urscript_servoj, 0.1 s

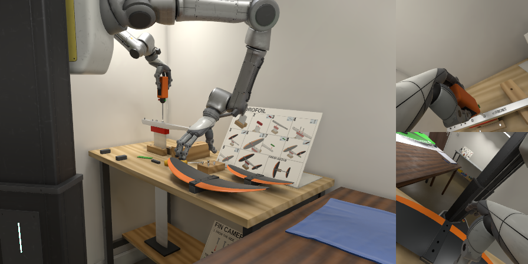R joints 59 84 -125 106 -53 44 34, 240 -405 113, -2 2 -100, -77 64 3, 104, tips 6 -32 120, 25 133 121, 6 132 122, -11 133 117. L joints 110 18 -117 85 72 -31 79, 705 -151 350, -3 1 -100, -87 50 3, 36, tips 14 -23 134, 25 -74 135, 7 -75 135, -11 -68 131. Torso joints 884. Base. Camera -829 -554 391, 97 14 -17, 15 -99 0
servoj([1.0239, 1.4720, -2.1774, 1.8475, -0.9233, 0.7627, 0.5919]) # right
rq_move(0) # right
set_thumb([0.006, -0.032, 0.120]) # right
set_index([0.025, 0.133, 0.121]) # right
set_middle([0.006, 0.132, 0.122]) # right
set_ring([-0.011, 0.133, 0.117]) # right
servoj([1.9133, 0.3091, -2.0492, 1.4771, 1.2628, -0.5392, 1.3782]) # left
rq_move(167) # left
set_thumb([0.014, -0.023, 0.134]) # left
set_index([0.025, -0.074, 0.135]) # left
set_middle([0.007, -0.075, 0.135]) # left
set_ring([-0.011, -0.068, 0.131]) # left
set_torso([0.884])
set_base([0.000, 0.000, 0.0000])

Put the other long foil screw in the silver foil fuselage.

servoj([1.0228, 1.4714, -2.1775, 1.8473, -0.9233, 0.7614, 0.5913]) # right
set_thumb([0.006, -0.030, 0.123]) # right
set_index([0.025, 0.130, 0.123]) # right
set_middle([0.006, 0.131, 0.124]) # right
set_ring([-0.011, 0.131, 0.120]) # right
servoj([1.9090, 0.3022, -2.0654, 1.4758, 1.2414, -0.5258, 1.4039]) # left
rq_move(203) # left
set_thumb([0.016, -0.061, 0.121]) # left
set_index([0.024, -0.056, 0.129]) # left
set_middle([0.006, -0.061, 0.130]) # left
set_ring([-0.010, -0.066, 0.131]) # left
set_base([0.000, 0.000, -0.0002])
